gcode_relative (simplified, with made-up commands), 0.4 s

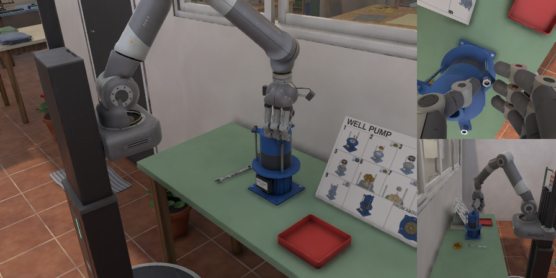R 485 -297 270, 0 0 -100, -90 -43 0, 18, tips 0 -21 176, 30 19 178, 0 20 178, -30 20 178. Camera -330 -1245 891, 44 78 -45, 85 -53 -8

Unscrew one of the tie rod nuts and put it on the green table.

G91 G1 X0.1 Y-0.1 Z-3.6 A-0.3 B0.0 C-45.6 S18.4
